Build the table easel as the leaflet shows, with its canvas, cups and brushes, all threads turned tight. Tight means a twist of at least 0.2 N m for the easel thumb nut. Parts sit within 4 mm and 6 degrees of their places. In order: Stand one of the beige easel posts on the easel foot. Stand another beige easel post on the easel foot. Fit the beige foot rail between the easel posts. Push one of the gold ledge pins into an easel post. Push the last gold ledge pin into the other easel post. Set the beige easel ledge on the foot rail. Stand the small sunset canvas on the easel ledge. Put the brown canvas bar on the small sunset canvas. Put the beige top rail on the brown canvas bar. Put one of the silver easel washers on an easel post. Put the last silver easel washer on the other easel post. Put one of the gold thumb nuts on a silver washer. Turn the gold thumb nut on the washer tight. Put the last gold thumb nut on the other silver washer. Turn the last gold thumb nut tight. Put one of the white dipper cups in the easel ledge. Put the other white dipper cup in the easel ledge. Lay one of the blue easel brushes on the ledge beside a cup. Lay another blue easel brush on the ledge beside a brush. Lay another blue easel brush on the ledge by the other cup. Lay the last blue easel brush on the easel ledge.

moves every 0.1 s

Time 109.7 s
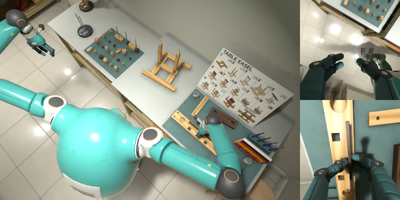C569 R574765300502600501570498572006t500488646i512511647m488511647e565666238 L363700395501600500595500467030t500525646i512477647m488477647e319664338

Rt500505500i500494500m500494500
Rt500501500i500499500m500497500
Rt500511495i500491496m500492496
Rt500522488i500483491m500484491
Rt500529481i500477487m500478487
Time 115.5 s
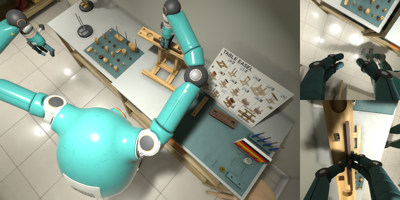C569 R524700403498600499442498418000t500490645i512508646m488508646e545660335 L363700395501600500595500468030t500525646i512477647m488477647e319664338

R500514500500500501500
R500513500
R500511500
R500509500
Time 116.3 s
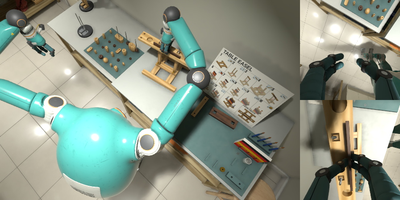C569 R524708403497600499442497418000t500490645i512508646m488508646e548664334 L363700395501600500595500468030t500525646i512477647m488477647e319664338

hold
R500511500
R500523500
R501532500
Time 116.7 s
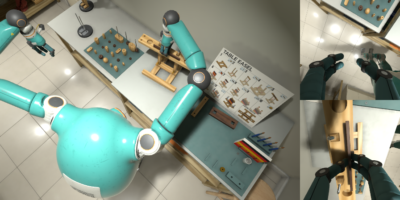C569 R524715403497600499442498418000t500490645i512508646m488508646e550666334 L363700395501600500595500467030t500525646i512477647m488477647e319664338

R500534500
R500536500
R500536500
R500537500e504513502
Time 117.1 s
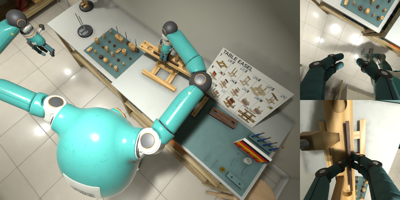C569 R524731403497600499442497418000t500490645i512508646m488508646e553672335 L363700395501600500595500467030t500525646i512477647m488477647e319664338

R500536500500499500500
R500534500
R499530500
R500522500
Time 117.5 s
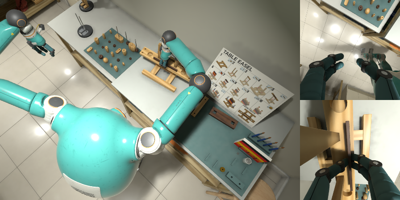C569 R524745403498600499443497418000t500490645i512508646m488508646e554679336 L363700395501600500595500467030t500525646i512477647m488477647e319664338

R500514500
R499510500
R499508500
R500504500
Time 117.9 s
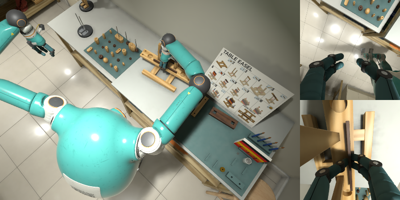C569 R524750403498600499443498418000t500490645i512508646m488508646e554681336 L363700395501600500595500468030t500525646i512477647m488477647e319664338

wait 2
Rt500526485
R500500500t500513494i500489496m500490496
Rt500499500i500500501m500500501
Rt500498500i500502500m500502500
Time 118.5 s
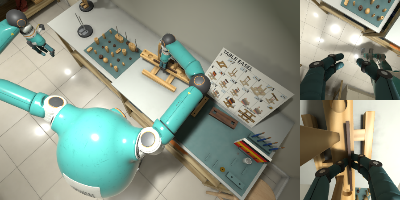C569 R524750403498600499443498418001t500490645i512508647m488508647e554681336 L363700395501600500595500468030t500525646i512477647m488477647e319664338

Rt500497500i500503500m500503500
Rt500497499i500504499m500504499
Rt500493499i500508499m500508499
Rt500494500m500507500
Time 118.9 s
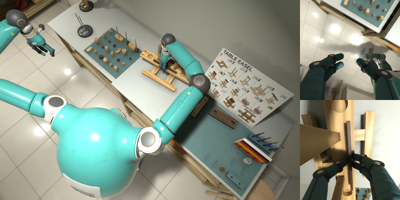C569 R524750403498600499443498418010t500485645i512513647m488513646e554681336 L363700395501600500595500467030t500525646i512477647m488477647e319664338

Ri500505500
hold
hold
hold
R499492499t500494500i500506500m500505500
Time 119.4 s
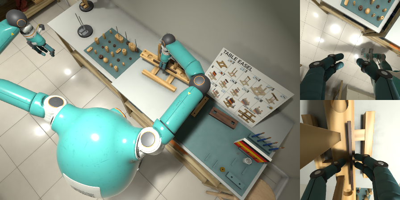C569 R524750403498600499443498418019t500481645i512518646m488518647e554681336 L363700395501600500595500467030t500525646i512477647m488477647e319664338

R498484496500501500500m500506500
R495483491
R492489486
R488493480
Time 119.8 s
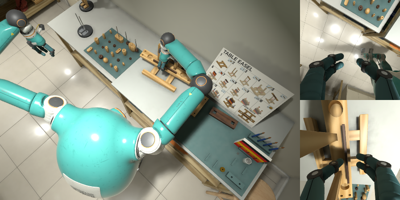C569 R522744399498600499442498418031t500475645i512523646m488523647e555678334 L363700395501600500595500467030t500525646i512477647m488477647e319664338

R486495476
R491496478
R500496481500501501500
R514497477500501502500
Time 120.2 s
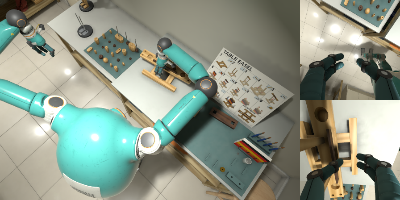C569 R519742390498600499442498419031t500475645i512524646m488524647e560676329 L362700395501600500595499467030t500525646i512477647m488477647e319664338

R525497471500501503500e524493466
R533497465500501503500
R537496461501501503500
R539496459501501503500
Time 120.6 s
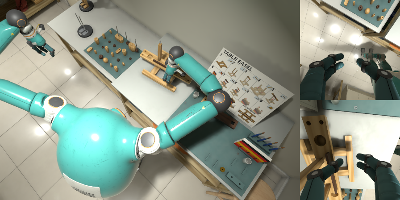C569 R532740375494600501441497420031t500475645i512524646m488524647e571674311 L363700395501600500595499467030t500525646i512477647m488477647e319664338

R539496460500502503500
R539496461500502502500
R540496461501501502500
R540496460501501502500
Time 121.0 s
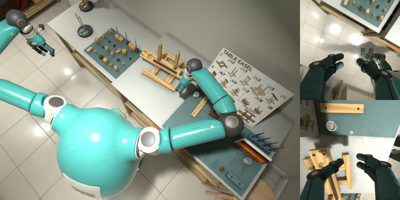C569 R549738358490599503439496421031t500475645i512524646m488524647e578674287 L363700395501600500595499468030t500525646i512477647m488477647e319664338

R540496461500501502500
R540497461500501501500
R539497461500501501500
R539496461500501501500
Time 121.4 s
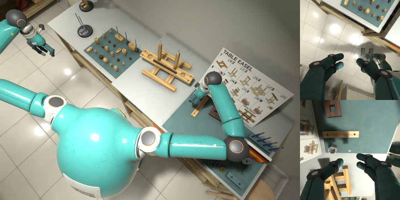C569 R566737340488599504438496422031t500475645i512524646m488524647e578673265 L363700395501600500595499468030t500525646i512477647m488477647e319664338

R540496462
R540497462499502500500
R540498462499502499500e490501469
R540497462e490502471
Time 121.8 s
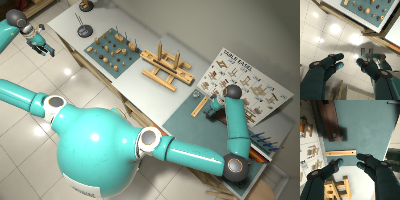C569 R583735323488599504436495423031t500475645i512524646m488524647e573673249 L363700395501600500595499468030t500525646i512477647m488477647e319664338

R540497462500501499500e491502476
R540497461499502498500
R540497461499501497500
R539497461498501497500
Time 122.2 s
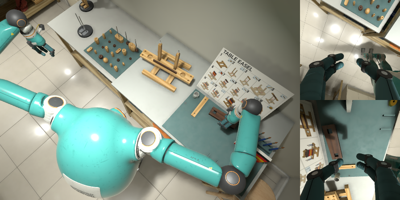C569 R600734306490599504435497424031t500475645i512524646m488524647e569673240 L363700395501600500595500468030t500525646i512477647m488477647e319664338

R539497462498501497500e494501490
R540497462499501497500e496502493
R540498462499501497500e498502496
R540498462498502496500e500500499
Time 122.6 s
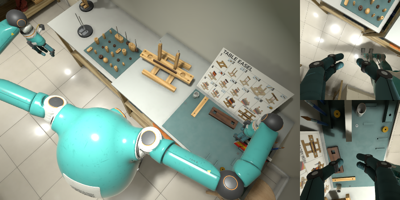C569 R615733291493600503434498425031t500475645i512524646m488524647e567674237 L363700395501600500595499467030t500525646i512477647m488477647e319664338

R540498464498502496500e501500502
R537499466499501497500e503500505
R533500470499501497500e504501507
R524501478499501497500e504501506
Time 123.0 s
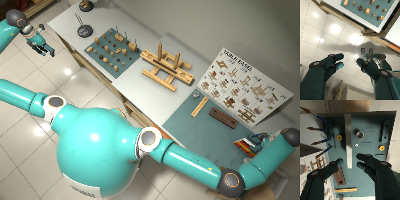C569 R633732274498600501432500427031t500475645i512524646m488524647e569674239 L363700395501600500595500467030t500525646i512477647m488477647e319664338

R515503486499501498500
R507508494
R502511499
R499508501
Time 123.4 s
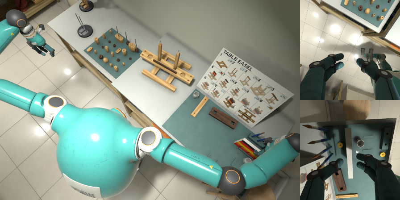C569 R637735270500600500431500428031t500475645i512524646m488524647e570674240 L363700395501600500595500468030t500525646i512477647m488477647e319664338

hold
hold
hold
hold
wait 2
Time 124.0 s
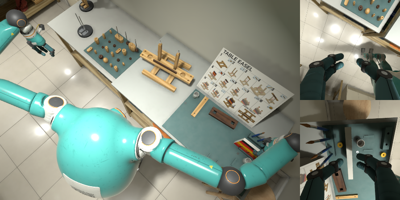C569 R637735270500600500431500428031t500475645i512524646m488524647e569674240 L363700395501600500595500468030t500525646i512477647m488477647e319664338

R501507500
R501514500
R501516500
R500514500
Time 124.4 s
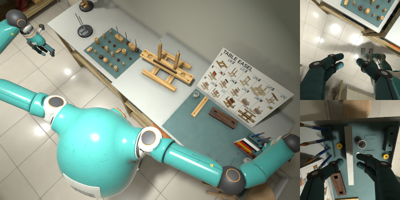C569 R637740270500600500431500428031t500475645i512524646m488524647e570674240 L363700395501600500595500467030t500525646i512477647m488477647e319664338

R500512500
R500510500
R500506500
hold
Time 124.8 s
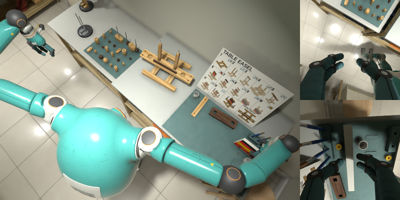C569 R637744270500600500431500428031t500475645i512524646m488524647e570675241 L363700395501600500595500467030t500525646i512477647m488477647e319664338

hold
R500500500
hold
hold
R500501500
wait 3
Rt500504500i500495500m500495500
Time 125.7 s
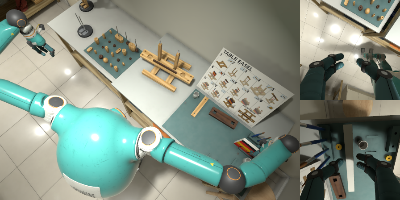C569 R637745270500600500431500428031t500475645i512523646m488524647e570675241 L363700395501600500595500467030t500525646i512477647m488477647e319664338

hold
Rt500504500m500495500
Rt500504500i500495500m500495500
Rt500504500i500495500m500495500
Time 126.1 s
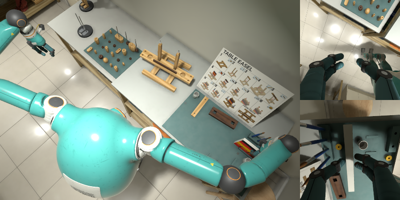C569 R637745270500600500431500428020t500480645i512518647m488518647e570675241 L363700395501600500595500467030t500525646i512477647m488477647e319664338

Rt500504500i500495500m500495500
Rt500504500i500495500m500495500
Rt500504500i500495500m500495500
Rt500499500i500499500m500498500
Rt500504498i500497498m500496498
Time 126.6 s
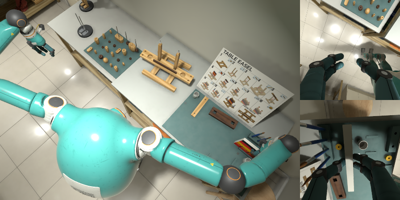C569 R637744270500600500431500428013t500483646i512514647m488513647e570675241 L363700395501600500595500467030t500525646i512477647m488477647e319664338

Rt500509496i500494497m500493497
Rt500514494i500491496m500491496
Rt500513495
hold
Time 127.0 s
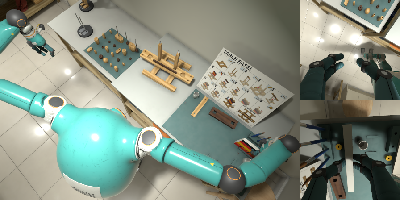C569 R637745270500600500431500428011t500484645i512513646m488513646e570675241 L363700395501600500595500467030t500525646i512477647m488477647e319664338

hold
R500492500i500491497
R499484501
R495484505
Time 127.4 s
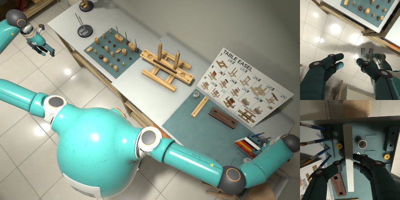C569 R637741270500600500431500428011t500485645i512513646m488513646e570674241 L363700395501600500595500467030t500525646i512477647m488477647e319664338

R490487512e498501495
R482487523
R474486532
R468486537
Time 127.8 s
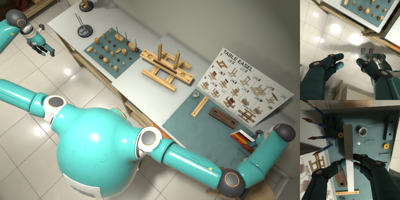C569 R630736279500600500431500428011t500485645i512513646m488513646e568674238 L363700394500600500595500468030t500525646i512477647m488477647e319664338

R465487539500501501500
R464488540e502500503
R464489540e504502506
R463489541501500501500
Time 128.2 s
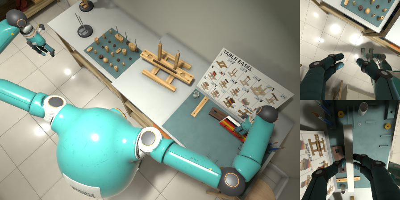C569 R613730299500600500430500428011t500485645i512513646m488513646e569673239 L363700395500600500595500468030t500525646i512477647m488477647e319664338

R462491541
R462491540
R462492539
R462493539
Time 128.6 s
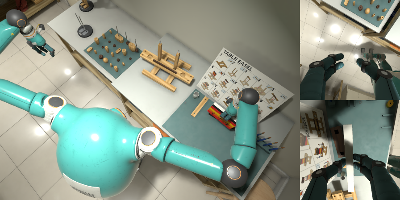C569 R596727317499600500430500428011t500485645i512513646m488513646e572672246 L363700395500600500595500467030t500525646i512477647m488477647e319664338

R461494539
R461495539501500501500
R461495539
R460496538
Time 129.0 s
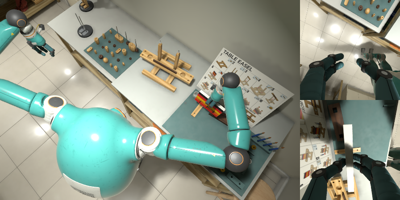C569 R579725334498600501430499428011t500485645i512513646m488513646e576672258 L363700395500600500595500468030t500525646i512477647m488477647e319664338

R460496538
R460496538500499501500
R459496538500498501500e502497543
R459497537
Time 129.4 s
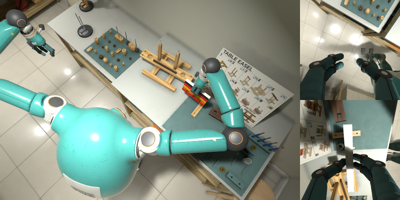C569 R562723351497600500432499427011t500485645i512513646m488513646e578672276 L363700395500600500595500468030t500525646i512477647m488477647e319664338

R459496537501498500500
R460497537501498500500
R460496538500497500500
R460495538500497500500e485496549
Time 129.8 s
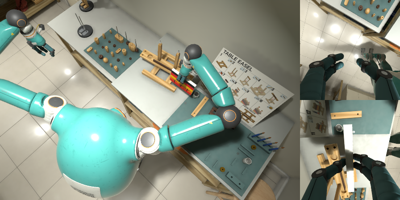C569 R544722367497600500434498424011t500485645i512513646m488513646e575671297 L363700395500600500595500467030t500525646i512477647m488477647e319664338

R461494539500497499500e481495548
R462492539501496499500e477493546
R462491539501496500500
R466489539500496500500
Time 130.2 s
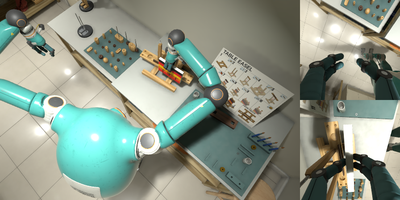C569 R528718385498600500438499421011t500485645i512513646m488513646e565669318 L363700394500600500595500468030t500525646i512477647m488477647e319664338

R470489537500495499500
R479491530500496499500
R488494522500497500500
R500500518501498500500
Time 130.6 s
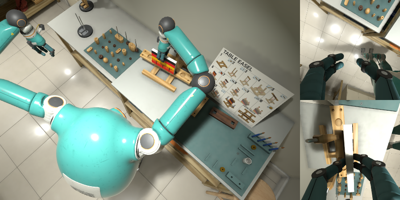C569 R520715397499600499443499418011t500485645i512513646m488513646e554668331 L363700395500600500595500467030t500525646i512477647m488477647e319664338

R507505516
R510507515
R509505514
R506503508
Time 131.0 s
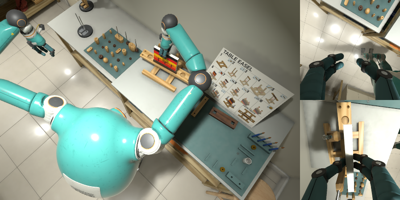C569 R524718403499600500443499418011t500485645i512513646m488513646e551670335 L363700395501600500595500467030t500525646i512477647m488477647e319664338

hold
R500500500
hold
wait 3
R501501501499500500500
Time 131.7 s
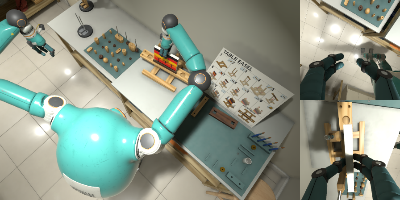C569 R524718403499600500443500418011t500485645i512513646m488513646e551670335 L363700395501600500595500468030t500525646i512477647m488477647e319664338

R502503503
R503505504499500501500
R503505503499500501500
R502505502
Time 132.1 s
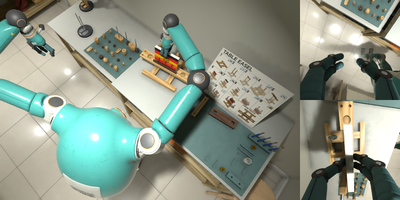C569 R525720404498600499443498418011t500485645i512513646m488513646e550671336 L363700395501600500595500468030t500525646i512477647m488477647e319664338

R501506501
R500508501
R500509500
R500509500
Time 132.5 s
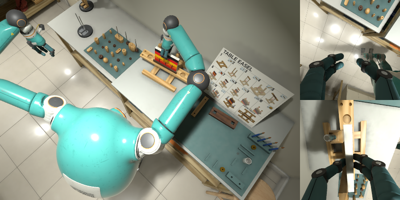C569 R526723405498600498443498418011t500485645i512513646m488513646e551673336 L363700395501600500595500468030t500525646i512477647m488477647e319664338

R501508500
R500505500
hold
hold
R500500500
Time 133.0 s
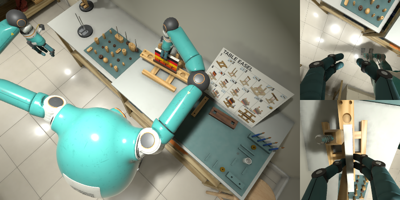C569 R526726405498600499443498418011t500485645i512513646m488513646e551674336 L363700395501600500595500467030t500525646i512477647m488477647e319664338

hold
Rt500505498i500495498m500495498
Rt500499500i500499500m500499500
Rt500498500i500502500m500502500
Rt500498500i500503500m500503500
Rt500497500i500504500m500504500
Rt500494500i500507500m500507500
Rt500496500
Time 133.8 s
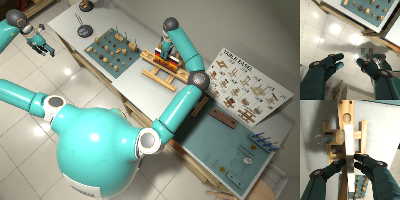C569 R526726405498600499443498418020t500480645i512517646m488517647e551674336 L363700395501600500595500467030t500525646i512477647m488477647e319664338

Rm500505500
hold
Ri500501500
Rt500499501
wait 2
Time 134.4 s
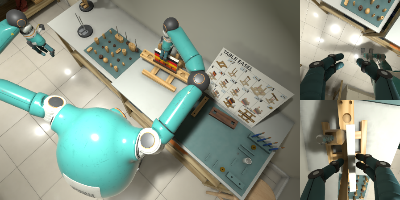C569 R526726405498600499443498418028t500477646i512522647m488522647e551674336 L363700395501600500595500467030t500525646i512477647m488477647e319664338

R500490500t500492500i500509500m500508500
R500480499t500483500i500517500m500517500
R497477495t500481500i500519500m500519500
R495480491
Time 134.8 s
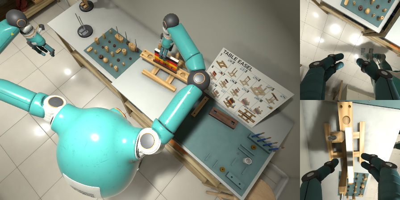C569 R525718403498600499443498418059t500461646i512537647m488537647e551671336 L363700395501600500595500468030t500525646i512477647m488477647e319664338

R495484487500499501500
R497489482500497502500
R501494471502494504500
R506498461504490507500
